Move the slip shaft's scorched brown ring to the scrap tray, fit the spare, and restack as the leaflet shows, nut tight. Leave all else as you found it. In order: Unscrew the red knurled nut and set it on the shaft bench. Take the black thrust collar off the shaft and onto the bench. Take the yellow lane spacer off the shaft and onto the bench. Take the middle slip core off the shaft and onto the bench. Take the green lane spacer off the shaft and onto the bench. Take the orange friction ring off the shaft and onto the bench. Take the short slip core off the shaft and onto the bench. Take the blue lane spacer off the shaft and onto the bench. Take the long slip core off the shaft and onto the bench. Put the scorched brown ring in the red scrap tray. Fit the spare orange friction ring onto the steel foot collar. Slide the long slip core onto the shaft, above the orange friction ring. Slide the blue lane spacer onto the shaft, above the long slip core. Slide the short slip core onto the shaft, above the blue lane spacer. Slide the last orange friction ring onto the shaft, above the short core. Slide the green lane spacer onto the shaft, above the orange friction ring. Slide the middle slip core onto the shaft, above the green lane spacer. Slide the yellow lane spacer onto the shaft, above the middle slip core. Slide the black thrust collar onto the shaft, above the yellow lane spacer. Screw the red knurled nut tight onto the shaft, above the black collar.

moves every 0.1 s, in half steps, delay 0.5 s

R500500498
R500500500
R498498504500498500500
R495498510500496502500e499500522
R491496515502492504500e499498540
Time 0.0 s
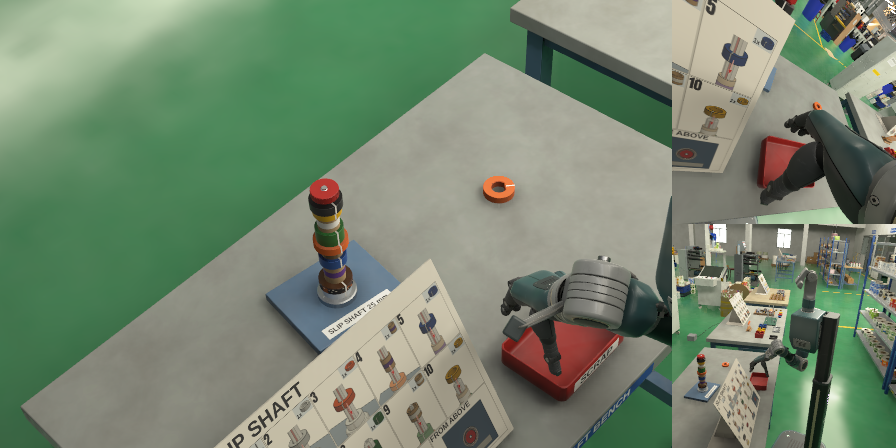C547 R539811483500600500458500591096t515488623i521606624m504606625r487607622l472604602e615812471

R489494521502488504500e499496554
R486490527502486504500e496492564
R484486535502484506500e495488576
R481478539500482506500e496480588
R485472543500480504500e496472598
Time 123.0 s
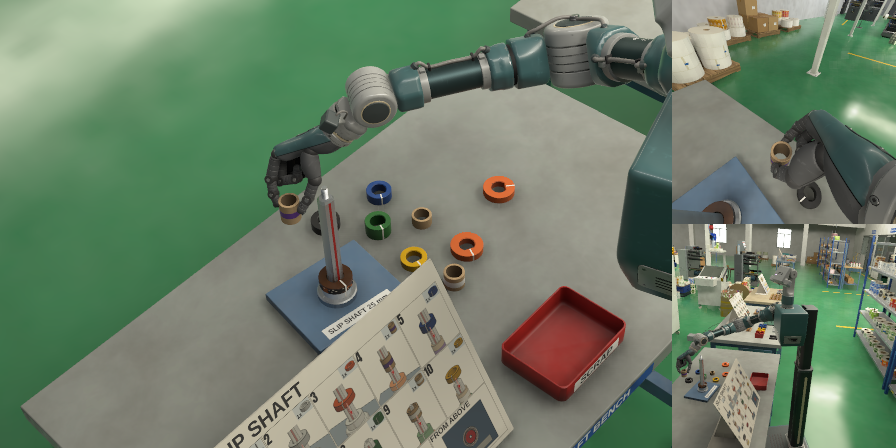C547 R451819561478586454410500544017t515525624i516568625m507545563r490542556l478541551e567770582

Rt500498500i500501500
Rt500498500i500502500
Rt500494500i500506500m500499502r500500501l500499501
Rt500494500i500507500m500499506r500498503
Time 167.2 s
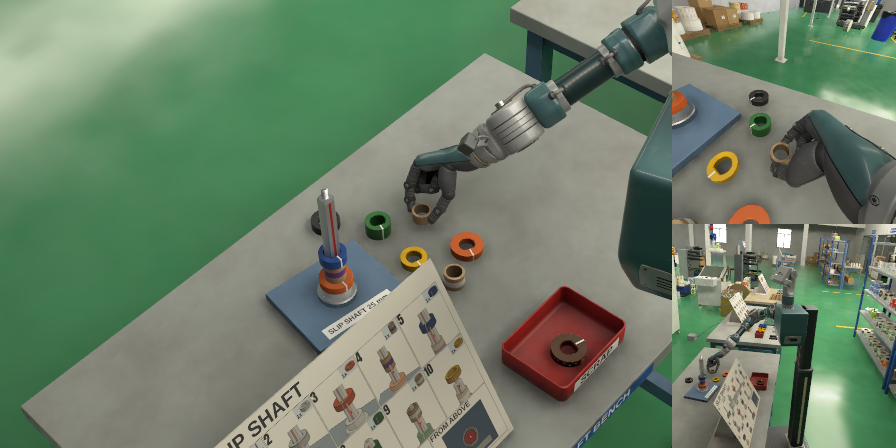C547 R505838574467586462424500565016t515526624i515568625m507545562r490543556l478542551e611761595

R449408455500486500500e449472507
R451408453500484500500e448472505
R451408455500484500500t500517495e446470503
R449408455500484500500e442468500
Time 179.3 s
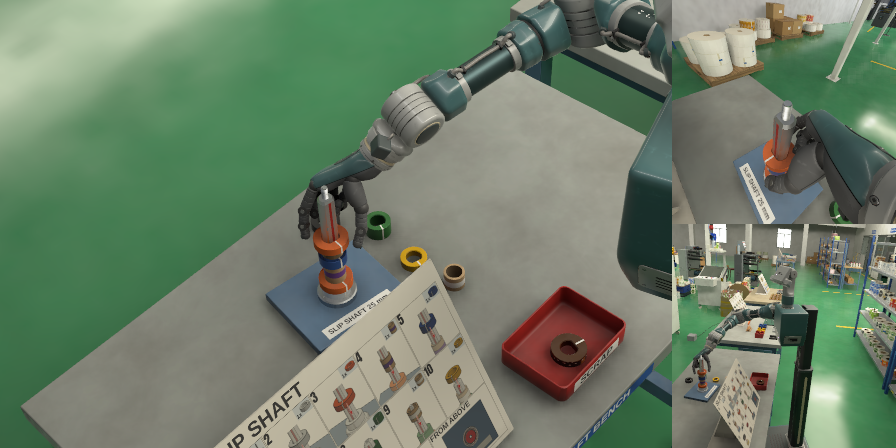C547 R469809534485587452404500529045t516506625i515588626m507543572r490540562l479540556e571756591

R544572565500528500500t500506500i500493500m500500499r500500499l501501499
R542570563500528500500t500499500i500501500m499500500r500500501l501500500
R537560552500522500500t500506499i500494499m500500499r500500499l500500499
R528544540500516500500t500499500i500502500m500500501r500500501l500500501
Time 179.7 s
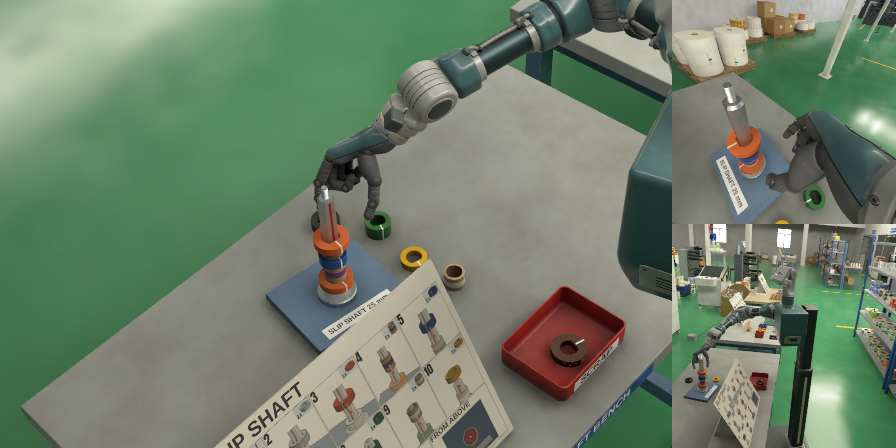C547 R475810551482587453406500535041t515509625i515585626m507544574r490540566l478539560e581753595

R515524521502510500500i500501500
Rt500497500
hold
hold
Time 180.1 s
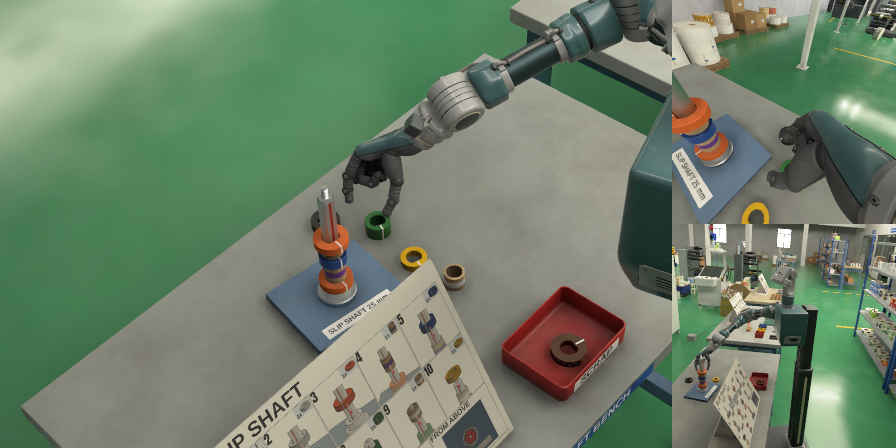C547 R483823564475587457414500551035t515512625i515581626m506544574r490540565l479539559e592758596

hold
hold
R502524496
R502546496
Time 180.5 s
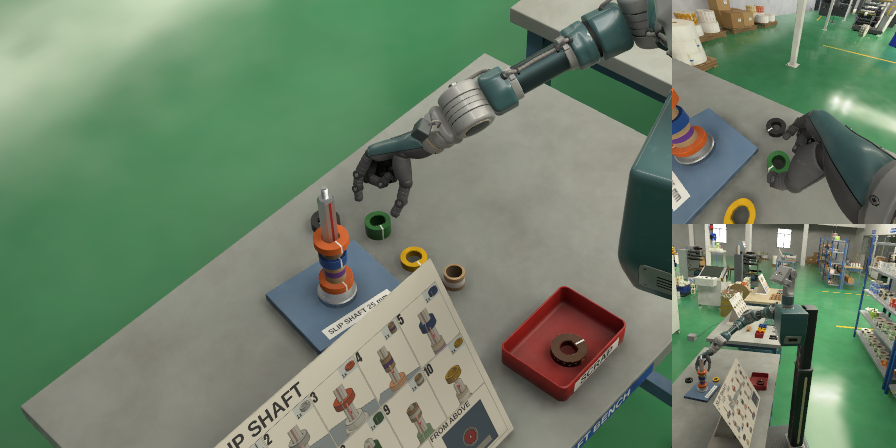C547 R486830570471587459418500557037t515511624i515582626m506544574r490540566l479539560e597762595

R500554494e489522489
R500544498t500504500i500498500
R500526498500500500500t500509500i500492500
R502510498t500512500i500489500
R502502496t500503500i500495500
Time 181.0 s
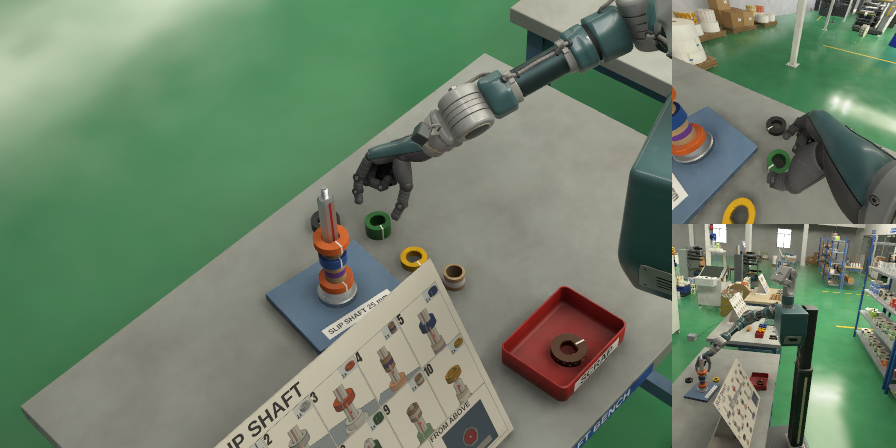C547 R487833570472587459418500557037t515511624i515582626m506544574r490540566l479539560e596762595

Rt500504499i500495499m500500499r500500499l500500499
Rt500510498i501489498m500500497r500500497l500500497
R500500498t501517496i502484496l501500497
Rt501516497m500500497r500500497
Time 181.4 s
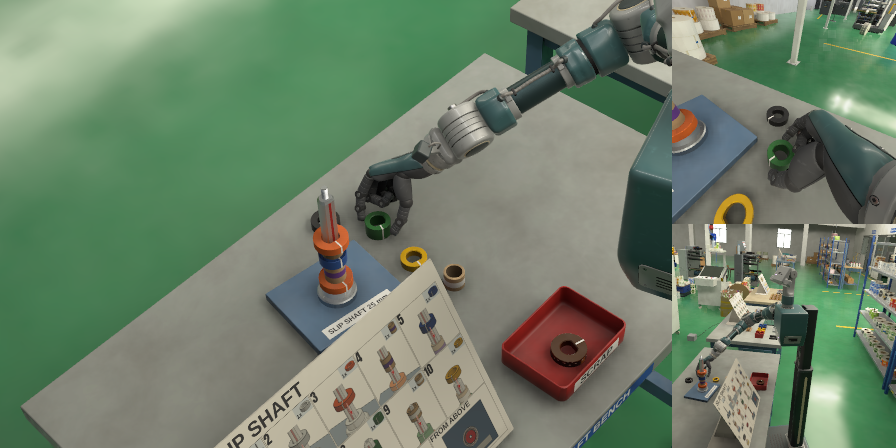C547 R486841570472587459418500557032t515515624i515579626m506544574r490540566l479539560e594767593

Rt501517497i502483497m500500497r500500497l501501497
Rm500500497
Rm500500497r500500497l500500498
Ri502483496m500500497r500500497l500500498
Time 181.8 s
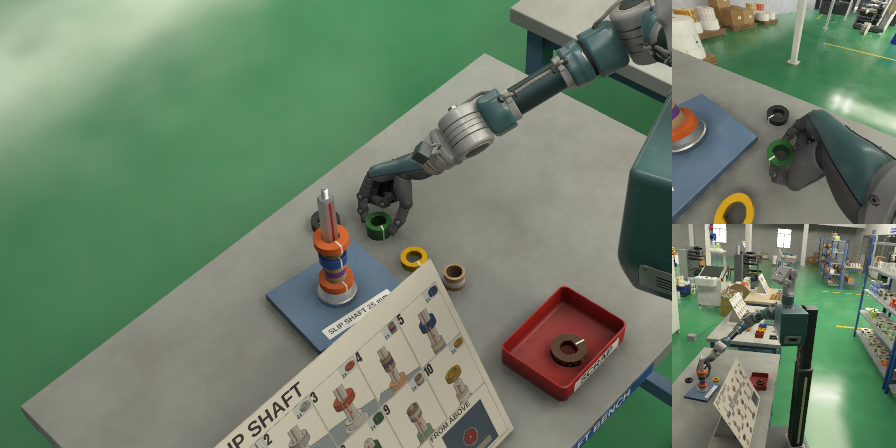C547 R486841570472587459418500557024t515520624i515573625m506544572r490540564l479539558e594767592

hold
Rm500500497r500501498l500501498
hold
R502498496
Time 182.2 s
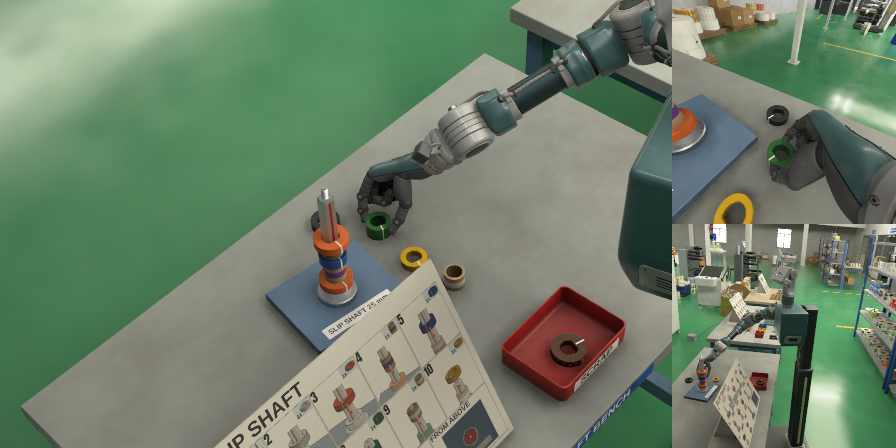C547 R486841570472587459418500557023t515520624i515573626m506544569r490540561l479540555e594767592

R502488498m500501498r500501499l500501499
R500474498
R498448494
R497424490i502484496r499501499
R489408481500494500500
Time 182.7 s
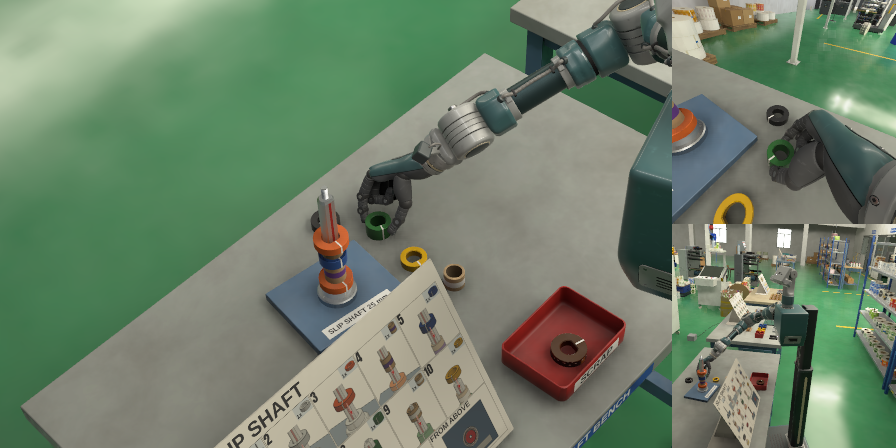C547 R486841570472587459418500557023t515520624i515573625m506544565r490540558l479540553e594767592

R484404473500486500500
R478404465500482500500e479446517
R476404462500484500500
R476404460500484500500
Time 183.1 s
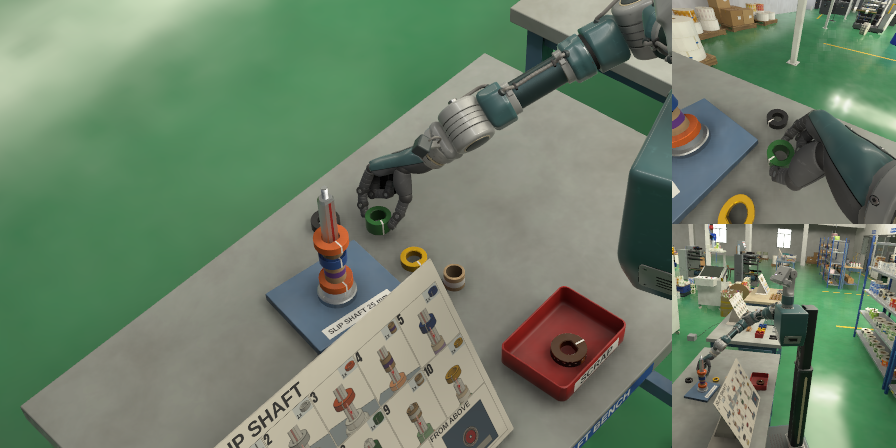C547 R486838570472587459418500557024t515520624i515573625m506545563r490541557l478542552e595764594

R477406458500482500500
R477406458500482500500
R476406460500484500500
R476406460500484500500e464460500
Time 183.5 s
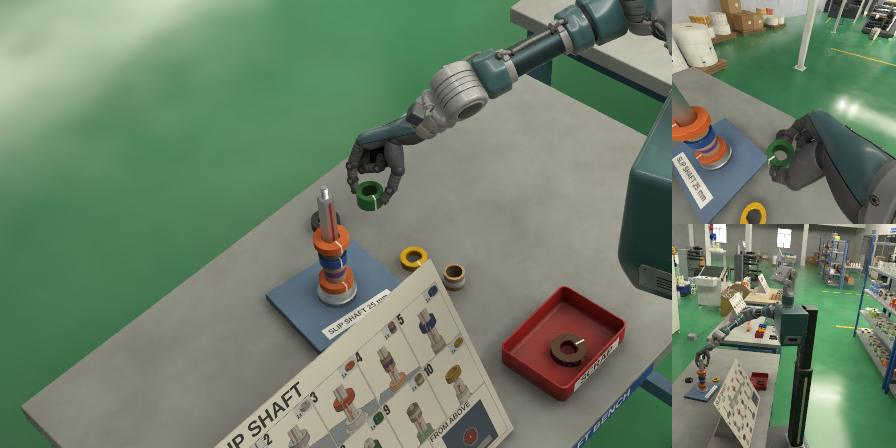C547 R483816565475587457414500551024t515520624i516573625m506545563r490542556l478542551e594755597

R476408460500484500500e466456500
R482422465500486500500t502518496r500501499
R488442473500490500500
R493468486500494500500
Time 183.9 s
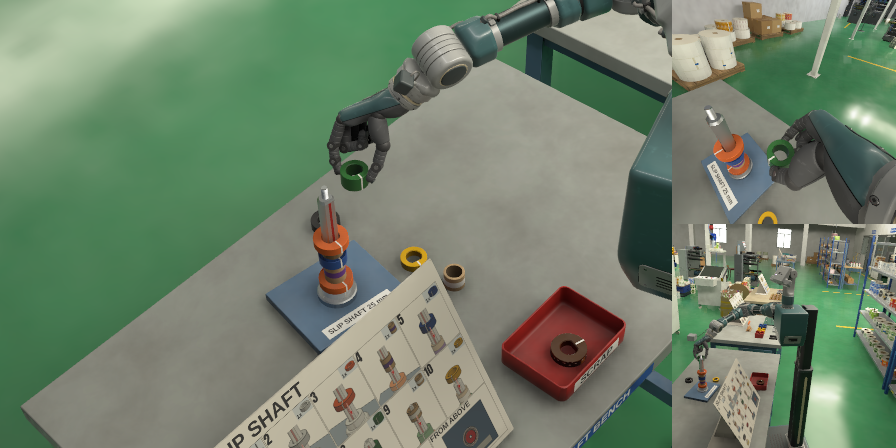C547 R478796557480587454408500540024t515520624i516573625m506545563r490542556l478542551e588747598

hold
hold
hold
R494500472500502500500
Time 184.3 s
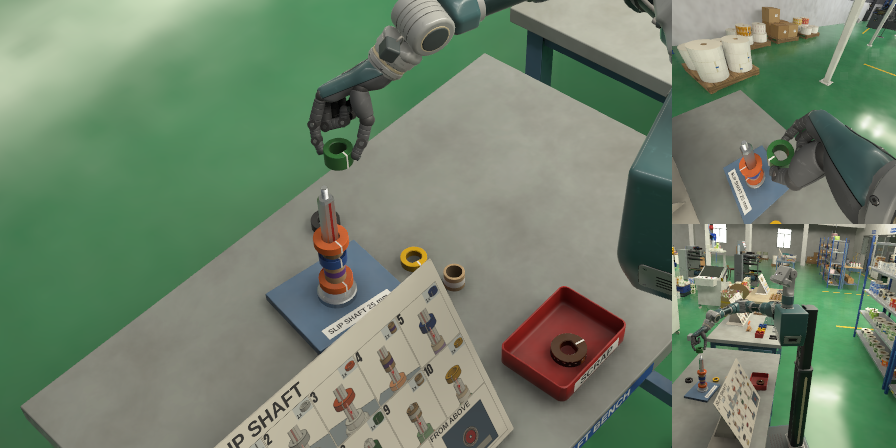C547 R474778549485587453404500529024t515520624i516573625m506545563r490542556l478542551e581738598

R485500445
R480504433500502500500
R482510439500504500500
R491528459
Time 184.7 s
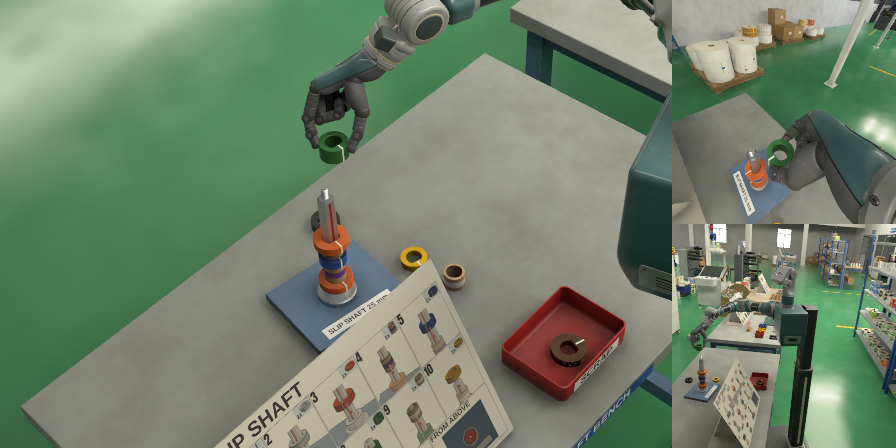C547 R473774548487587452404500527024t516520624i516573625m506545563r490543556l478542551e579737598

R499544480
R502544494
R502538496e500512498
R500544496
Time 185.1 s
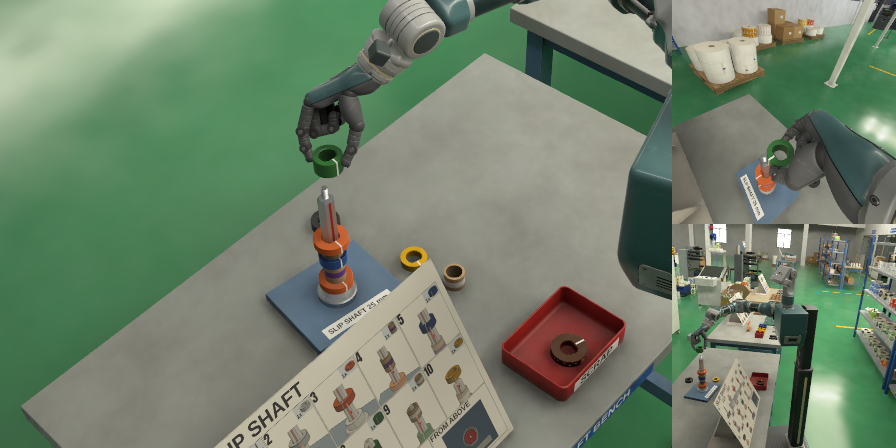C547 R470774539486587452404500528024t516520624i516573625m506545563r490543556l478542551e573738596

R500558496
R502574496
R500578498t501513498i501488498
R502562498t500505499i500496499
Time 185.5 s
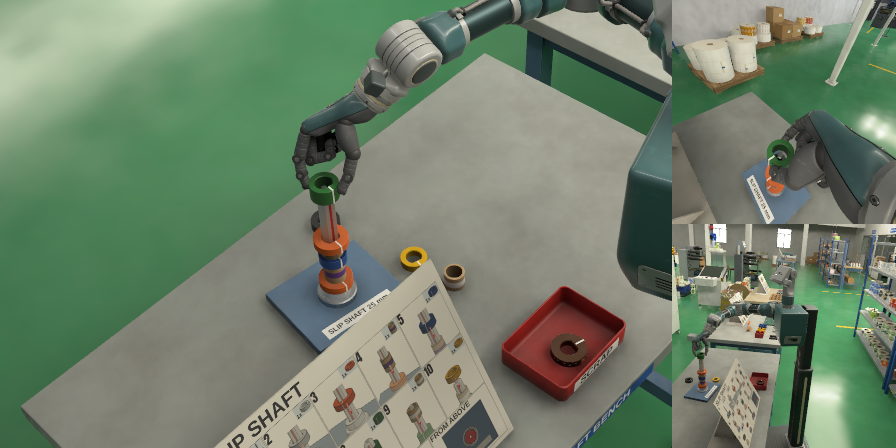C547 R469782534486587452404500529024t516520624i516573625m506545563r490543556l478542551e570742594

R502540498t500499500i500501500
R502518498t500499500i500501500
Rt500498500i500501500
R500500498t500498500i500502500
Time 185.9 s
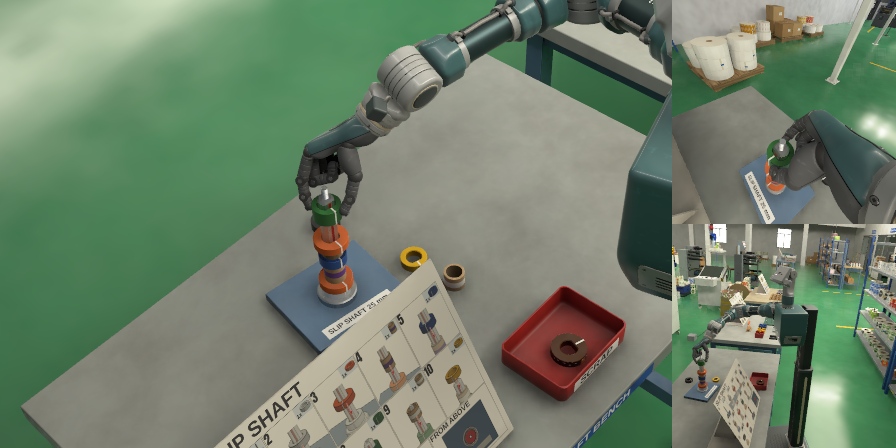C547 R469792534486587452404500529024t516520624i516573625m506545563r490543556l478542551e570748593

Rt500494500i500505500m500500502r500499501l500499501
Rt500493500i500507500m500499506r500499502l500498504
Rm500498507r500498506l500499503
Rm500499507r500499504l501498503
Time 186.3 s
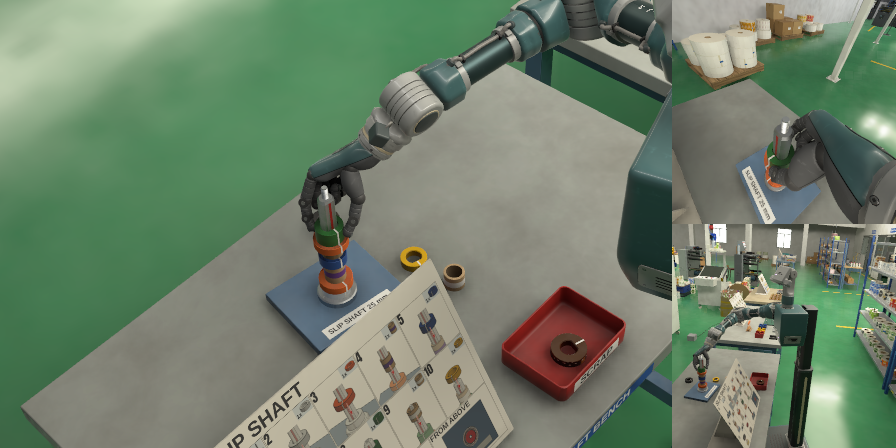C547 R469803534486586452404500529026t516519624i515575625m506545563r490543556l478542551e571753592

R500498496m500500505l501499504
Rm500501504r500500502
Rl500501503
Rm500500501r500500502l501500502
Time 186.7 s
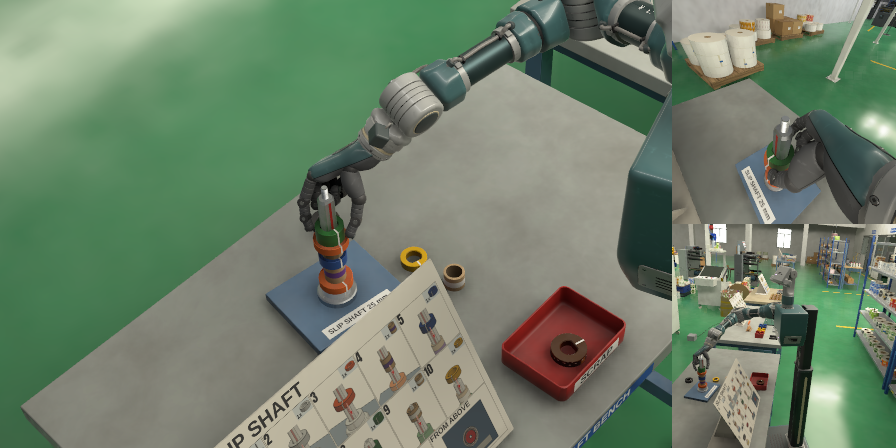C547 R469804534486587452404500529034t516513624i515580625m506544565r490542557l478540553e571753592

Rr500500502
R505496510r500500502
R512490533r500500502e523478515
R525490550t500505500i500495500
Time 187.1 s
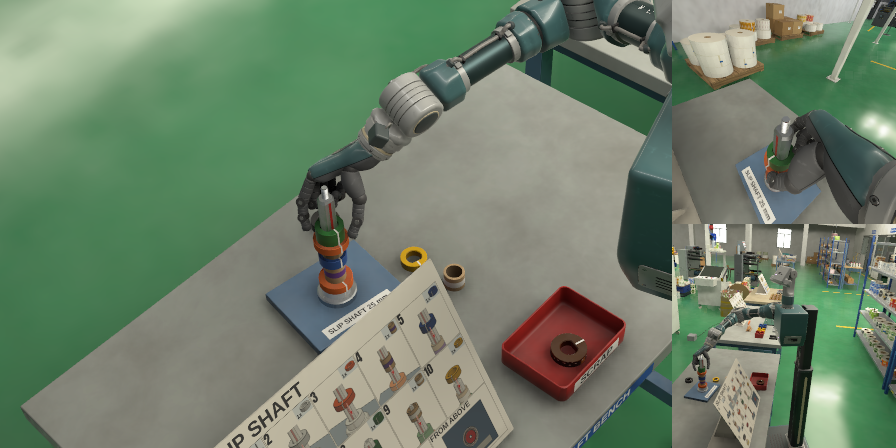C547 R469804534486587452404500529037t516511624i515582625m506543573r490541562l478539557e571753592

R537496550
R554514533500502500500t500502500i500499500
R568534508500506500500t500502500i500498500
R579548489500508500500t500508499i501491499m500500498r500500499l500501499
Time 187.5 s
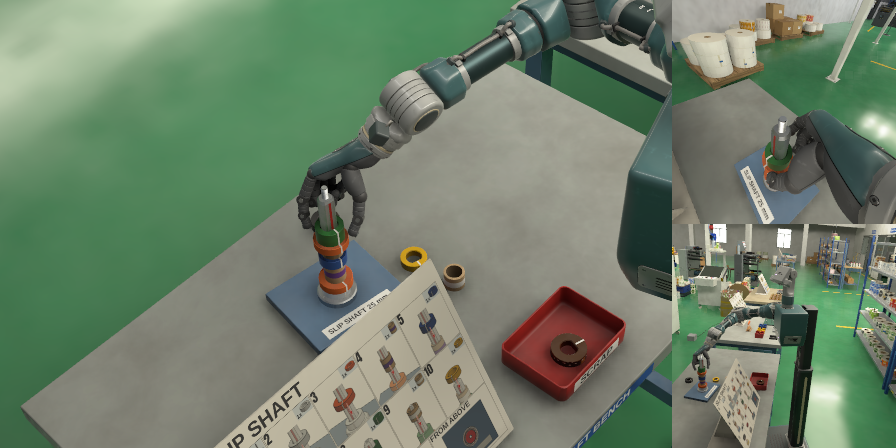C547 R469803536486587452404500529038t516510624i515582625m506544574r490541565l479539559e571753592

R583552481500508500500t500501500i500498500m499500500r500500501l500501500
R585552481500508500500t499499500i499502500m500500501l500500501
R585554483500506500500
R583554483500506500500e567520494
